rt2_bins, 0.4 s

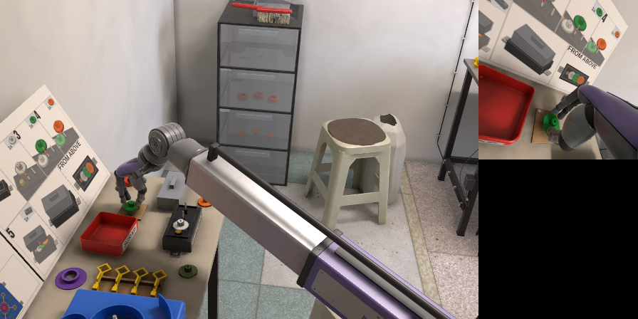R 854 -326 40, 0 0 -100, 96 -28 0, 23, tips 15 29 122, 24 67 123, 7 67 123, -8 32 78, -18 32 71. Base. Camera 316 646 827, 22 -82 -52, -96 -28 3

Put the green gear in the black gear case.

0 128 128 126 128 128 128 201 128 130 128 128 126 128 128 126 128 128 128 128 128 128 128 128 128 128
